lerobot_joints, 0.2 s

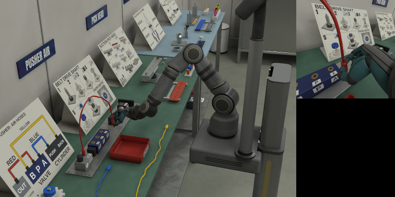R joints 6 31 33 120 55 -48 12, 565 129 99, 62 36 -69, 60 -79 13, 3, tips 16 27 91, 16 49 92, 5 37 53. Torso joints 570. Camera -166 1662 1058, 30 -84 -44, -94 -33 -2
{"j1.pos": 6.4, "j2.pos": 31.2, "j3.pos": 32.6, "j4.pos": 119.9, "j5.pos": 54.7, "j6.pos": -48.4, "j7.pos": 11.8, "grip.pos": 4, "thumb_x.pos": 15.6, "thumb_y.pos": 27.2, "thumb_z.pos": 90.8, "index_x.pos": 15.6, "index_y.pos": 48.9, "index_z.pos": 92.2, "middle_x.pos": 5.1, "middle_y.pos": 37.3, "middle_z.pos": 53.3, "t1.pos": 569.8}

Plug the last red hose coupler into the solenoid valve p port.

{"j1.pos": 3.8, "j2.pos": 37.1, "j3.pos": 34.1, "j4.pos": 115.9, "j5.pos": 49.9, "j6.pos": -56.0, "j7.pos": 24.4, "grip.pos": 0, "thumb_x.pos": 18.3, "thumb_y.pos": 49.8, "thumb_z.pos": 75.0, "index_x.pos": 20.3, "index_y.pos": 26.7, "index_z.pos": 74.4, "middle_x.pos": 5.2, "middle_y.pos": 36.9, "middle_z.pos": 53.6, "t1.pos": 569.8}
